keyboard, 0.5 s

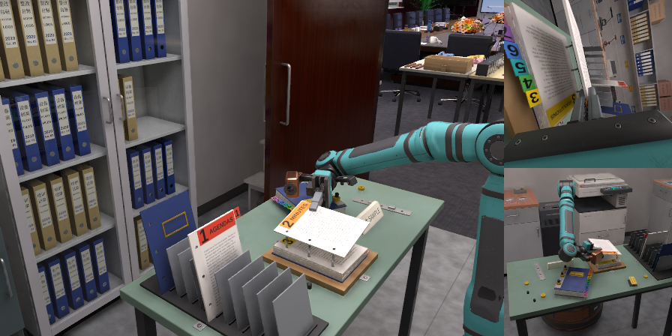R 177 577 1104, -37 22 -90, -14 -97 -18, 4. Base. Camera 695, 0 38 93, 100 0 0

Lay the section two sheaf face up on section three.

> f14 i1 l1 x4
